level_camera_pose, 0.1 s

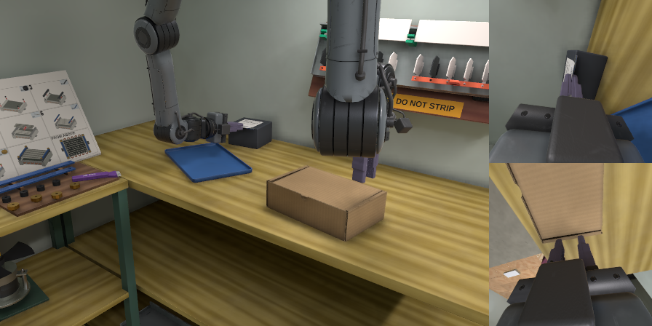R 264 379 944, 0 100 0, 73 1 69, 29. L -23 431 1505, 71 16 69, -8 99 -14, 0. Base. Camera 512, 0 35 94, 100 0 0
R566595486500600500573501569029 L494608626571516569492599486000 B500500500

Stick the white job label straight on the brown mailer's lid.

L493605625571516569491599486000
